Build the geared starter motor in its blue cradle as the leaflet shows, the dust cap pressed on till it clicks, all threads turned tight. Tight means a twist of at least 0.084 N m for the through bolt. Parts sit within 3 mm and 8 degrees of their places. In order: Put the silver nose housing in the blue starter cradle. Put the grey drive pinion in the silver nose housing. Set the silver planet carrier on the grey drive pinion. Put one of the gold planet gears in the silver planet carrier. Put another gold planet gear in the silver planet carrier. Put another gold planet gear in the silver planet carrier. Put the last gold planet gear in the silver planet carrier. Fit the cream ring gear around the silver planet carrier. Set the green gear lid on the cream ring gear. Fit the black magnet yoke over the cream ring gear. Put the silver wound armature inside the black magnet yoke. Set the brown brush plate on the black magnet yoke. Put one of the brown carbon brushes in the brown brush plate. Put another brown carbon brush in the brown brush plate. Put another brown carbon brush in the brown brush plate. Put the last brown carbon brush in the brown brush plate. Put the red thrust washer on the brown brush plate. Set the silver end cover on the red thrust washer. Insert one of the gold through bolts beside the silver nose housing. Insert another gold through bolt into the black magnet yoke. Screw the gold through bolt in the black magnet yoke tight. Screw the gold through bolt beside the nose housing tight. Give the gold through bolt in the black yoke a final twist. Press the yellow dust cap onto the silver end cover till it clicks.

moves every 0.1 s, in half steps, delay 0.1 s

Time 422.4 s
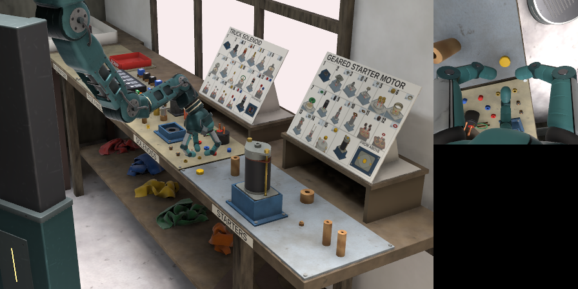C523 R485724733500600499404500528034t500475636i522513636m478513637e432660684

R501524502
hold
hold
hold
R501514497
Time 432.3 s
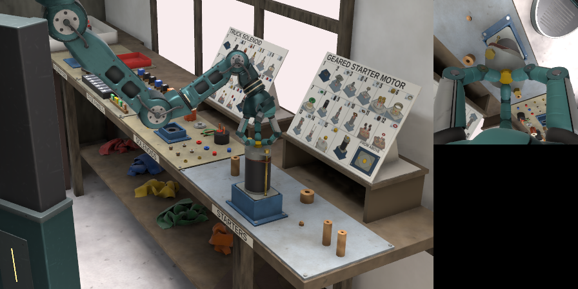C523 R530685672501600500414501552020t500482635i516509636m484509637e457655662

Rt500501501i499499500m502499499
hold
Ri500500502m501500502
Rt500504501i497499502m502499502
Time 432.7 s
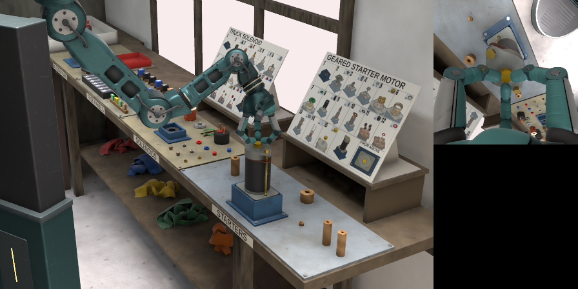C523 R530684671501600500414501552017t500483636i515508635m486508635e457654662

Rm503498501
Rt500497500i502501500m497502500
R500498500t500490500i508505500m491505500
R500498500t500484501i513507500m486508500
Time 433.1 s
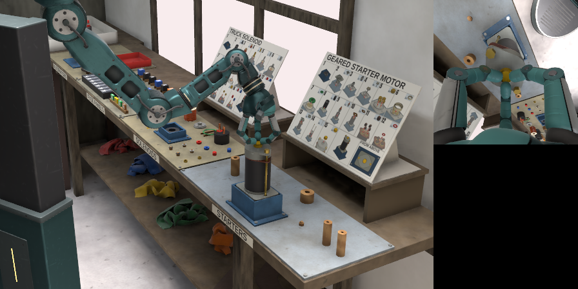C523 R530684672501600500414501552016t500484636i514508636m487508636e457654662

R500498500t500484503i515509504m485509504
R500496500t500486509i516509512m484509512
R500494500t500485514i515509514m484509515
R500492500t500487512i512507511m488507511
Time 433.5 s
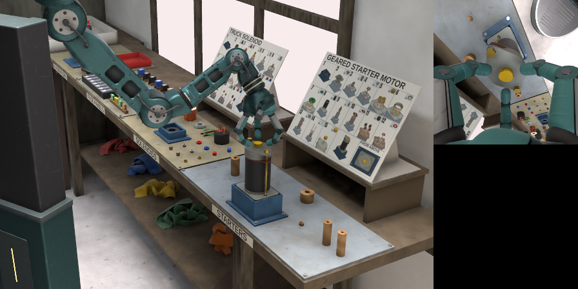C523 R530683672501600500414501552057t500464643i533519645m468519645e457654662

R500484500m493504505
R500474500
R500466500
R500460500t500498499
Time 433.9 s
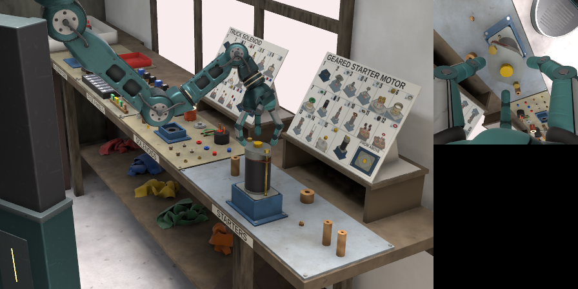C523 R530679672501600500414501552079t500453653i542524653m458524652e458653662

R500454500
R500450500499500503500t500499500
R500452500
R500454500
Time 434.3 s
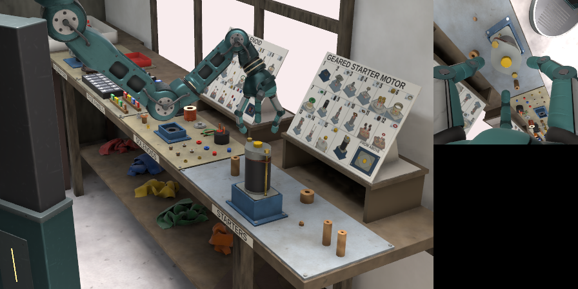C523 R530669672500600500414500551080t500452652i542524653m458524652e462649664

R500460500
R500468500
R500476500
R498484501
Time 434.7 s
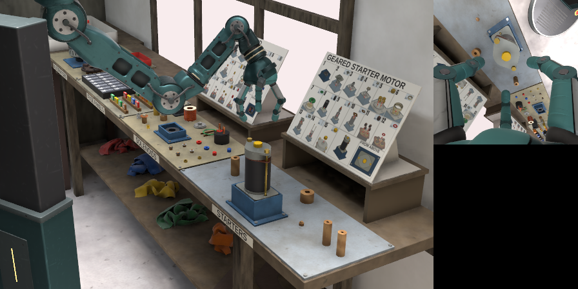C523 R530661672500600500414500552080t500452652i542524653m458524652e466645665

R500490500
hold
R500500500
hold
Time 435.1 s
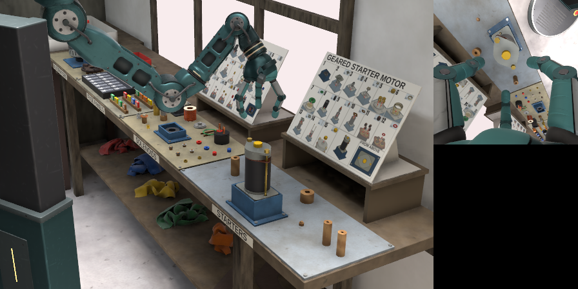C523 R530659671500600500414500551080t500452652i542524653m458524652e467644665

hold
hold
hold
hold
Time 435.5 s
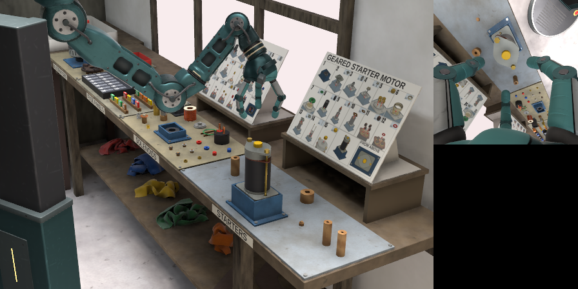C523 R530659672500600500414500551080t500452652i542524653m458524652e467644665

hold
hold
hold
hold
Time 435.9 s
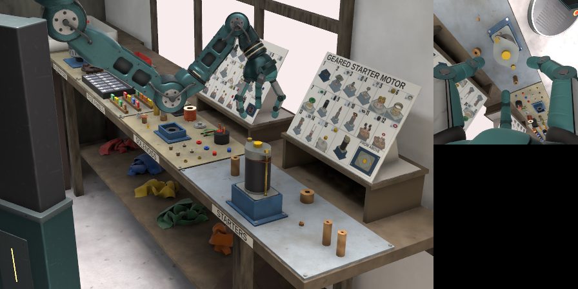C523 R530659672500600500414500551080t500452652i542524653m458524652e467644665

done
